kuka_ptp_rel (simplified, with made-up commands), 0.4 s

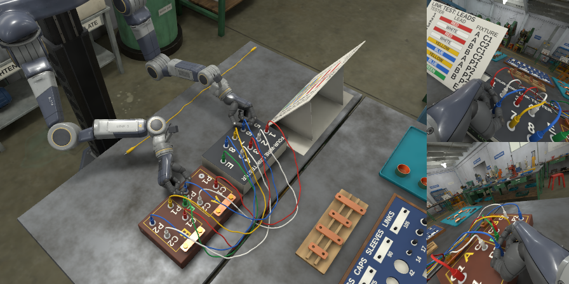R joints 14 49 -74 66 -20 -75 154, 691 -123 70, 82 18 -55, 25 -97 5, 0, tips 19 36 106, 19 57 107, 7 45 63, -10 43 55, -22 42 50. L joints 7 23 -4 83 8 -42 60, 673 192 96, 60 -58 -55, -70 -71 -3, 0, tips 17 -36 106, 19 -57 107, 6 -45 63, -10 -43 55, -22 -42 50. Torso joints 555. Base. Camera 1149 -499 1058, -42 46 -78, 74 67 -1

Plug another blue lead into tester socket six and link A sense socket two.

R: PTP_REL {A1 0.49, A2 0.16, A3 0.27, A4 1.40, A5 0.18, A6 -0.79, A7 -0.95}
R: SET_thumb({thumb_x -1.1, thumb_y -18.7, thumb_z 10.0})
R: SET_index({index_x -4.0, index_y 18.0, index_z 12.0})
L: PTP_REL {A1 -0.03, A2 0.26, A3 0.10, A4 1.18, A5 -0.15, A6 -1.36, A7 0.19}
L: SET_thumb({thumb_x 1.0, thumb_y 18.2, thumb_z 9.9})
L: SET_index({index_x -3.0, index_y -19.8, index_z 15.1})
